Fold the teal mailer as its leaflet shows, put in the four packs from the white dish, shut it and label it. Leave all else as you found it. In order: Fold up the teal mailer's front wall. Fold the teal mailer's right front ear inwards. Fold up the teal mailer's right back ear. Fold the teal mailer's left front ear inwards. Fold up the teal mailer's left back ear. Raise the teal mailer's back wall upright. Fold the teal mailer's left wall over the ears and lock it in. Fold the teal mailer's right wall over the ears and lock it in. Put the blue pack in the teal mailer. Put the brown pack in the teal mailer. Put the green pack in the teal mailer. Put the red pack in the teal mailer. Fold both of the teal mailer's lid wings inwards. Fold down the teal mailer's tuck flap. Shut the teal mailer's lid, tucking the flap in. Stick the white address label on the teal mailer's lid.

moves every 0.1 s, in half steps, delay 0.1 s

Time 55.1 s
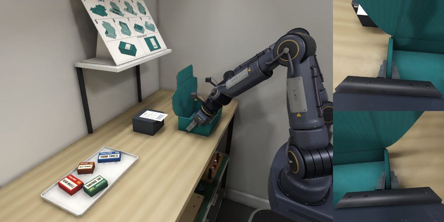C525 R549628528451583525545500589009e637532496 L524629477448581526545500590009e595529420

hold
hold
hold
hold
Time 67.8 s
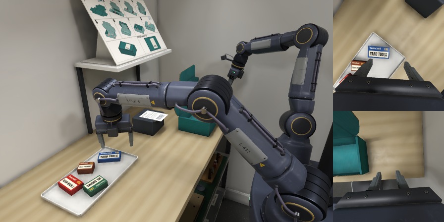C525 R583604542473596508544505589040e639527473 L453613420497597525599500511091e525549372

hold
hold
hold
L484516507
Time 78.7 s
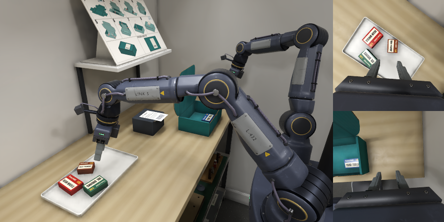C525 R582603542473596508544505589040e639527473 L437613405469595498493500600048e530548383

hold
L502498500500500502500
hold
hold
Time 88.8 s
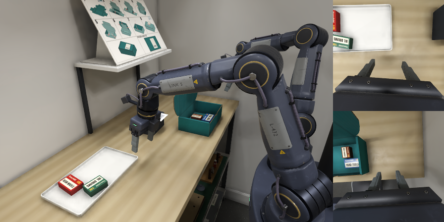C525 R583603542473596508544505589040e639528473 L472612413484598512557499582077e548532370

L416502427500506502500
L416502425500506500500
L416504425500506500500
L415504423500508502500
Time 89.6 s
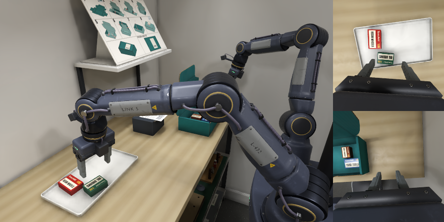C525 R582603542473596508544505589040e639528473 L441613386485598513564499577077e526546364

L498498496
hold
hold
hold
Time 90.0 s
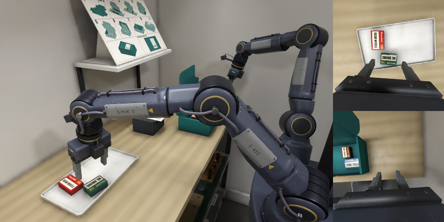C525 R583603542473596508544505589040e639528473 L440613386484598514564500577077e526547364

L502526500
L502552500
L502564500
L502556500
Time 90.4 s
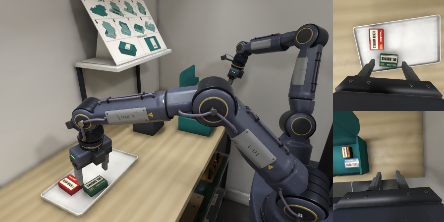C525 R582603542473596508544505589040e639528473 L440622386484598513564500577077e525548364

L502550500
L502542500e493510510
L502526498
hold
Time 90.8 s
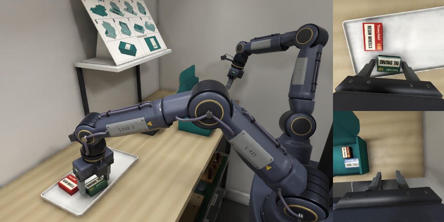C525 R583603542473596508544505589040e639528473 L440631387484598514564500577077e523550366

hold
L502498498500500500497
hold
hold
L502498500500500500497
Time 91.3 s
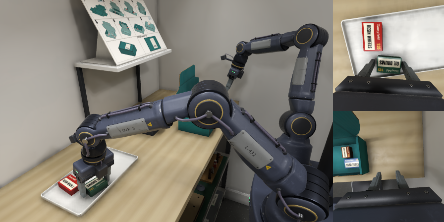C525 R583603542473596508544505589040e639528473 L440631386484598513564500577074e523550366

hold
L500498500500500502497
hold
L502500498500500500497
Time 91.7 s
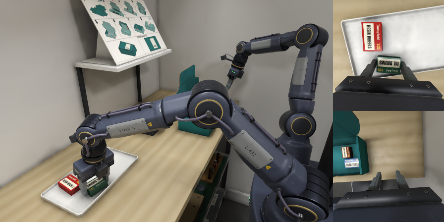C525 R583603542473596508544505589040e639528473 L440631387484598513564500577068e524550366

hold
L502498498500500500497
hold
L500498500500500500497
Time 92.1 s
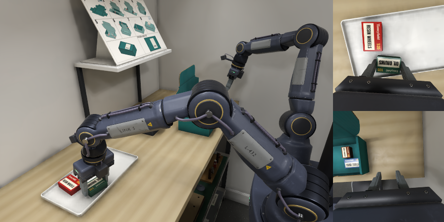C525 R583603542473596508544505589040e639528473 L440631386484598513564500577063e524550366

hold
hold
L502498498
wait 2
L502464498
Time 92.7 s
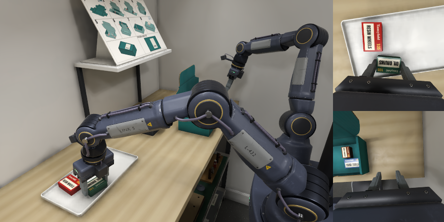C525 R583603542473596508544505589040e639528473 L440631386484598513564500577063e523550366

L504430500
L510410505
L523416517500498500500
L548434535500496500500
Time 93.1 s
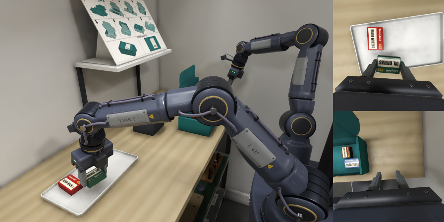C525 R583603542473596508544505589040e639528473 L441617387484598513564500577063e528545365

L573456554500494500500
L588480565500494500500
L594492567500494500500
L594496567500494500500
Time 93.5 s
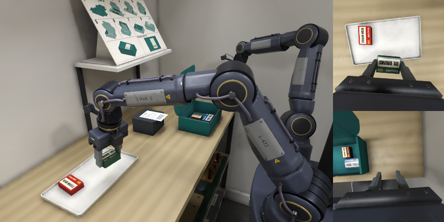C525 R583603542473596508545505589040e639528473 L456610399483598513561500579063e541536366

L592496567500492500500
L592498567500492498500
L594498567500492498500e551478513
L592498567500494500500e549480515
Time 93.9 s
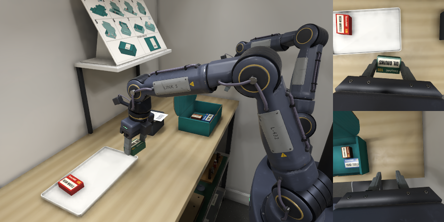C525 R583603542473596508545505589040e639527473 L476609413483598511556500583063e552530368

L592496567502494500500e545484513
L592496567502492500500
L594496567500492500500
L592498567500494500500
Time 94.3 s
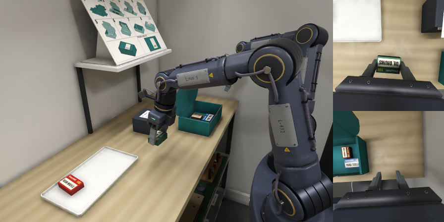C525 R583604542473596508545505589040e639527473 L495609427481598511552500586063e562527371

L592498567500494498500
L590498567500494498500
L590498569500494500500
L586498573502494500500
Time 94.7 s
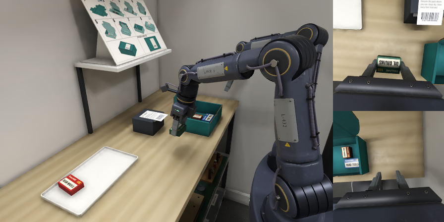C525 R583604542473596508545505589040e639527473 L514609442482598509548501588063e569526376

L581498579
L571498586500496498500
L566498594
L558498599
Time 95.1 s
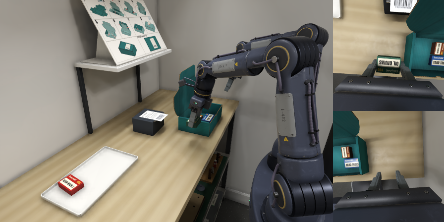C525 R583603542473596508545505589040e639527473 L530609459481598509545500590063e575530388

L552500597e524536575
L550506595
L547520587
L529548556
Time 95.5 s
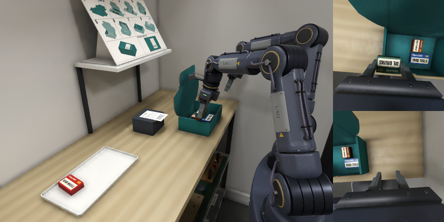C525 R583604542473596508544505589040e639527473 L541610480482598509545501590063e579538404

L511574523
L500576500
L500566496
L502552498
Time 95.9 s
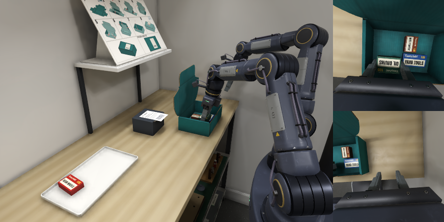C525 R583603542473596508544505589040e639527473 L543624485482598509544500590063e579542410

L502540498
L500524496
hold
hold
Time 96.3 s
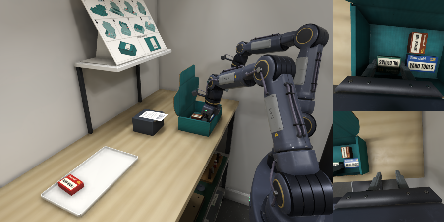C525 R583603542473596508544505589040e639527473 L543631485482598509545500589063e579543411

L502498498
hold
L502498498500500500511
hold
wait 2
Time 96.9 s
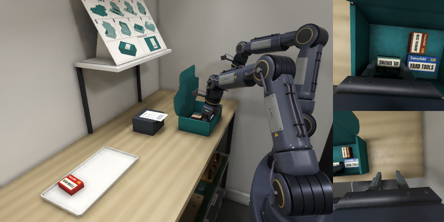C525 R583604542473596508544505589040e639527473 L543631485482598509545500589074e579544411

hold
hold
L500480498
L500448498
L500416498
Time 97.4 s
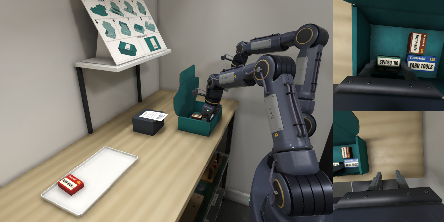C525 R583604542473596508544505589040e639527473 L543627485482598509545500590074e579542410

L500402496
L491416475500500502497
L473444441
L459472412
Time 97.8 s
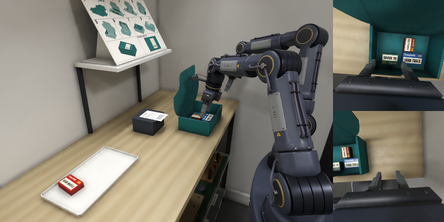C525 R583604542473596508544505589040e639527473 L540610478481598509545500589071e578536402

L452490403500500500494
L448498397500500500494
L446502399e484472433
L438502403500500500500e482478439
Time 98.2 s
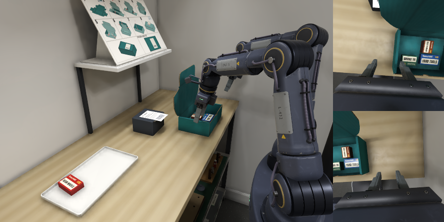C525 R583603542473596508544505589040e639527473 L530609459481598510545500589065e575529387

L433500414500502500500
L423500420
L416502427500502502500
L410502433500504502500
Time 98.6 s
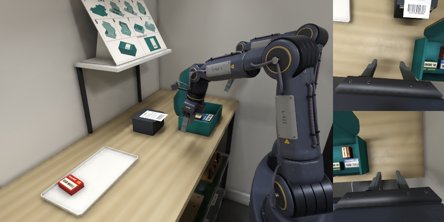C525 R583604542473596508544505589040e639527473 L514610443481598510546500589065e569527377

L408502435500504502500
L408502435502504502500
L406502435502504504500
L406502437
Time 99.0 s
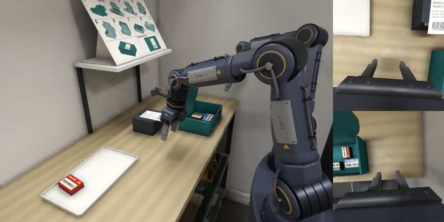C525 R583603542473596508544505589040e639527473 L495611430480597512549499587065e560528372

L408502437500504502500
L408502435500504502500
L408502435502504504500
L408502437502504504500
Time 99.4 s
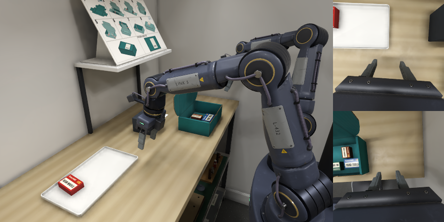C525 R583603542473596508544505589040e639527473 L473611416479597513552499586065e551531369

L408502439
L406502437500504502500
L408502437500504502500
L408502435502504504500
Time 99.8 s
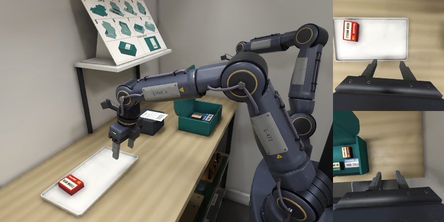C525 R583603542473596508544505589040e639527473 L456612405478597514554500584065e539537368

L406502437502504504500
L408502437
L406502437500504502500
L417502443500504502500
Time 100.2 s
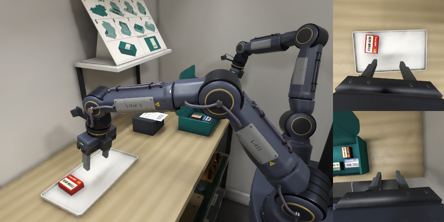C525 R583603542473596508544505589040e639527473 L436613392478596515556500583065e526547366

L431502452502504502500
L456500468
L481498485
hold
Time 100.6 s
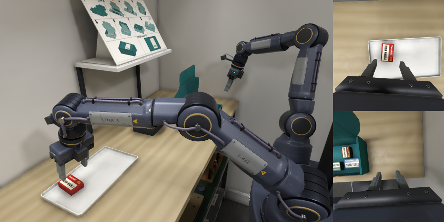C525 R582603542473596508544505589040e639527473 L426613385478596517558499582065e517557364

hold
L502498500500500502500
hold
hold
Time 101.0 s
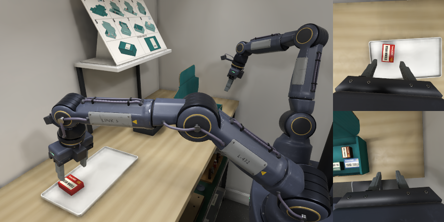C525 R583603542473596508544505589040e639527473 L426613385477596517558500582065e517557364

hold
L484524509
L471548516
L469562518
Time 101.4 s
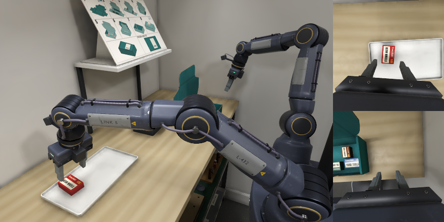C525 R583603542473596508545505589040e639527473 L423618387477596516558500582065e514562366

L479554511
L488552507
L496546502
L502530500
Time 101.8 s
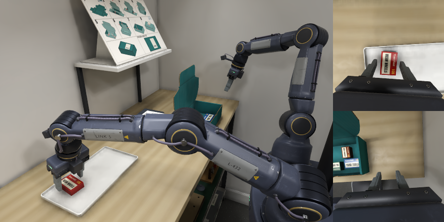C525 R583603542473596508544505589040e639527473 L419629388477596517558500582065e511568367

hold
hold
L502498498500500500497
hold
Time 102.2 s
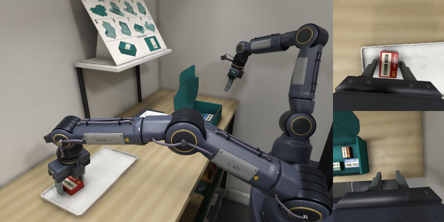C525 R583603542473596508544505589040e639527473 L420631388477596517558500582065e511568367

hold
L502498500500500500497
hold
L502498500500500500497
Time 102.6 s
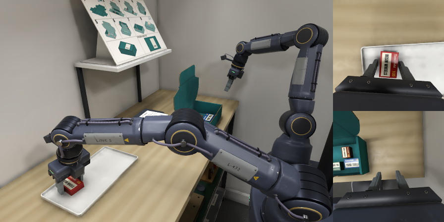C525 R583603542473596508544505589040e639527473 L420631388477596517558500582060e511568367

hold
L502498498500500500497
hold
L500498498500500500497
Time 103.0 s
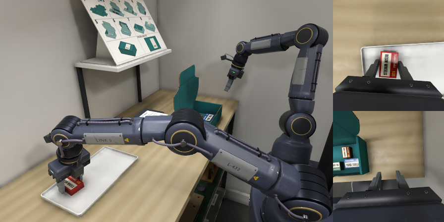C525 R583603542473596508544505589040e639527473 L420631388477596516558500582054e511568367

hold
L502498500500500500497
hold
L502500500500500502497
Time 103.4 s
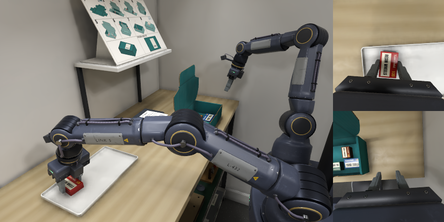C525 R583603542473596508544505589040e639527473 L420631388477596516558500582048e510568367

hold
L502500498500500500500
hold
hold
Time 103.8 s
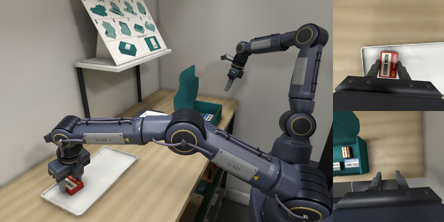C525 R583603542473596508544505589040e639527473 L420631388477596516558500582047e511568367

L512468493
L522436491
L532412492e532446500
L542418500e540442504
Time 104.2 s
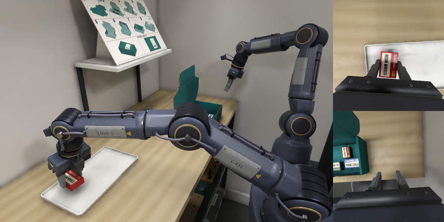C525 R583603542473596508544505589040e639527473 L423620387477596516557500582047e515561366

L561432519500498500500
L578452538500496500500
L589474555500496500500
L592490563500496500500
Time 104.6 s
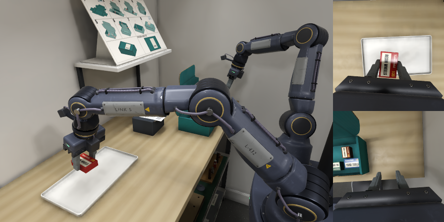C525 R583603542473596508545505589040e639527473 L438610394476596516556500583047e528545367

L594496569500496500500
L594496567500496500500
L592498565500496498500
L592498567500496498500
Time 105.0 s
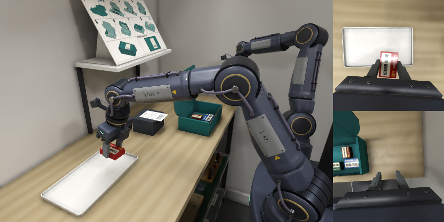C525 R583603542473596508544505589040e639527473 L457609408475596515553500585047e542535369

L594498567500496500500
L592496565500496500500
L592496565500496500500
L590498565500496498500
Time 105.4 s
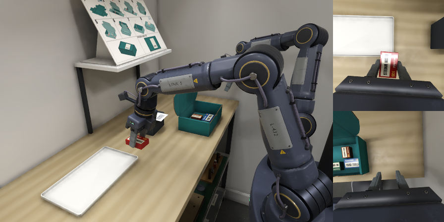C525 R583603542473596508544505589040e639527473 L476609422475596514551500586047e553530371

L594498569500496498500
L594496567500496500500
L594496567500496500500e548492525
L592498567e546496529
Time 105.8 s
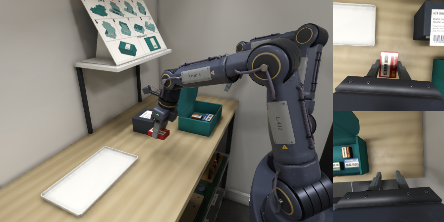C525 R583603542473596508544505589040e639527473 L495609436474596513548501588047e562528375

L590498567500496498500
L590498569502496500500
L582498575502496500500
L573498584
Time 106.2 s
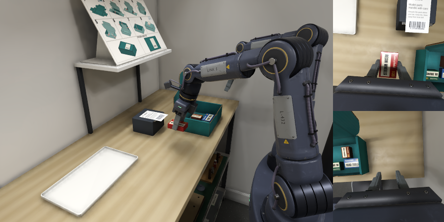C525 R583603542473596508544505589040e639527473 L513609451474596513545500589047e571528382

L559498593
L548498601
L538498606500500500500
L532500606
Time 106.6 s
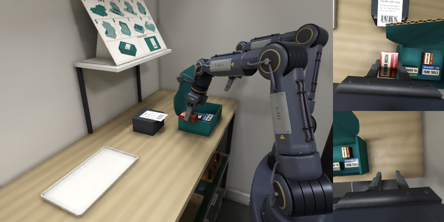C525 R583604542473596508545505589040e639527473 L524608472474596512545500589047e574534397

L526508601
L523520591
L515550559502500500500
L507574524
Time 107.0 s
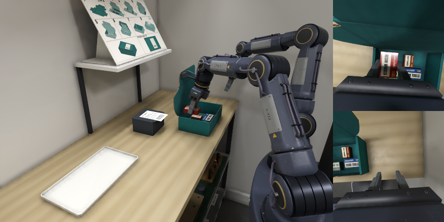C525 R583604542473596508544505589040e639527473 L529614491474596512545501589047e574545412

L500576500
L500562496
L500550496
L502540498e507512514
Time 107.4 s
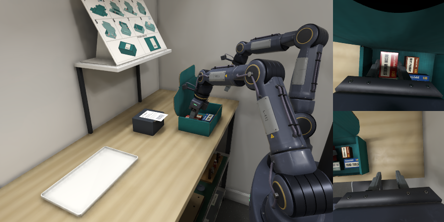C525 R583603542473596508544505589040e639527473 L529628491475596513545500589047e574548415

L502524498
hold
hold
L500500498500500500511
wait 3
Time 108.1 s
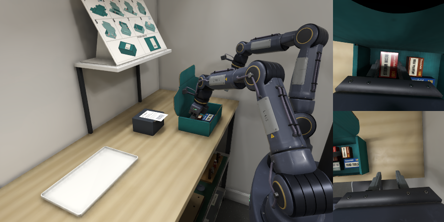C525 R583604542473596508544505589040e639527473 L529631491474596513545500589047e575549416

hold
hold
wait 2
L502492498
L502464498
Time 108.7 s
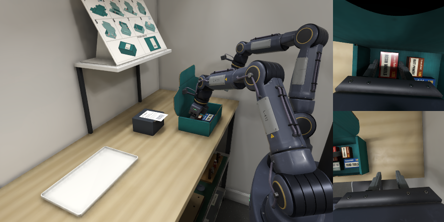C525 R583604542473596508544505589040e639527473 L529631491474596513545500589058e575549416

L500430498
L500408496
R498498494500498500500 L499402488500504500496
R483494483500478498500 L494418462504516500500
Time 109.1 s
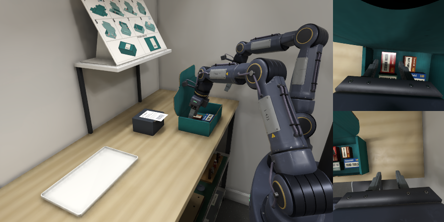C525 R583604542473596508544505589040e639527473 L529617491474596513545500589058e574545412

R468490468502458498500 L488438433508530500491
R460486460502446498500 L483454407510540499500
R462486460502446498500 L482462401508546500490
R460486462502444498500 L482466397508548500500
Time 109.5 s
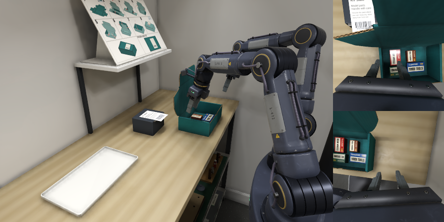C525 R576602536473596501517504599040e636527474 L526604477479595523564495577044e570531390

R460486462502444500500 L482468399510548499497
R462486460500446500500 L474472401512552499500
R462488460500446498500 L467476406514556501500
R462488462502444498500 L459480414516560503500
